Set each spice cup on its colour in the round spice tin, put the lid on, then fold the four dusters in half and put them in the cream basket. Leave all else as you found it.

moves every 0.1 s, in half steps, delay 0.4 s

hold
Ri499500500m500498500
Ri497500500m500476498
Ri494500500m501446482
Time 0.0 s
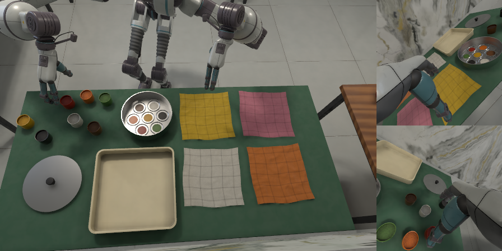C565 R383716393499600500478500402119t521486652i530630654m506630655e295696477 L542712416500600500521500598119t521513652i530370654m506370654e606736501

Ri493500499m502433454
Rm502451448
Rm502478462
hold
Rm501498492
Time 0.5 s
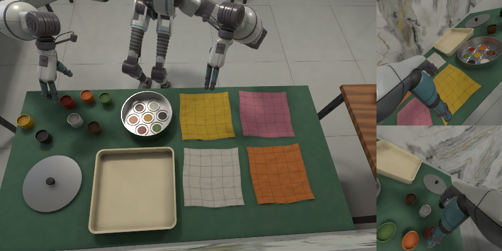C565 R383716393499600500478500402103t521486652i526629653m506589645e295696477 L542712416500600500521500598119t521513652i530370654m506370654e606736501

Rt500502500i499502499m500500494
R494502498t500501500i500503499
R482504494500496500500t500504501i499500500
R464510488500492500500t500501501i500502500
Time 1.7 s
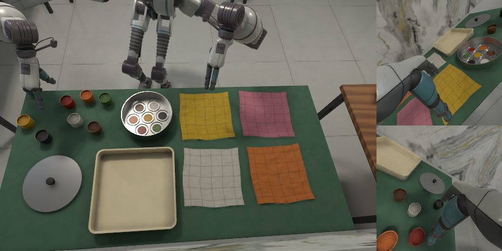C565 R364721386499600500490500400075t522492653i522619656m508554593e288699488 L542712416500600500521500598119t521513652i530370654m506370654e606736500

R414526467498484499500t499505500i499499498e489506527
R425530473498486499500t500505500i500509498e493504520
R439534478499490502500t500504500
R461540485499494502500t500505500i500497500
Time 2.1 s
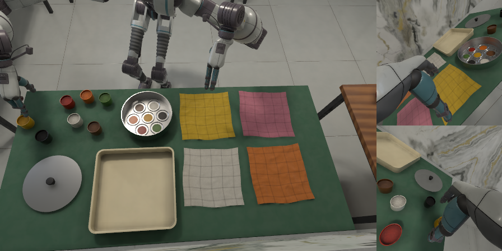C565 R344727379500600500503500400068t522496653i522614657m508554593e284702497 L542712416500600500521500598119t521513652i530370654m506370654e606736501

R483540492t501516501i501478502m500500497
R494532498t500501500i500499499m500500501
R498522499i500505499m500500501
R500512500i500506498
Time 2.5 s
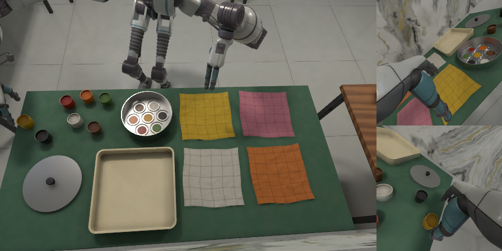C565 R329734374500600500512500401066t521502653i522623655m508554593e282704502 L542712416500600500521500598119t521513652i530370654m506370654e606736501

Ri500498499
hold
Rt500506500i500495500
R500500500500498500500t501500500i500499500
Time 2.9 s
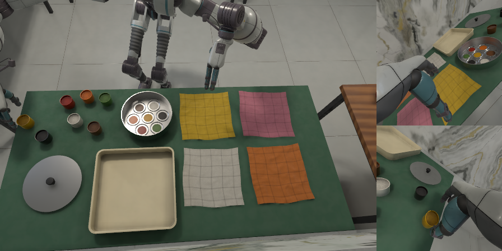C565 R328740373500600500513500401059t521506654i522616655m508554593e282707503 L542712416500600500521500598119t521513652i530370654m506370654e606736501

R500502500t500499500i500498500
R500508500t500499500
R500518500t500503500i500497500
R498528499t500507500i500494500m500500497
R497536500t500502500i500497500m501500500
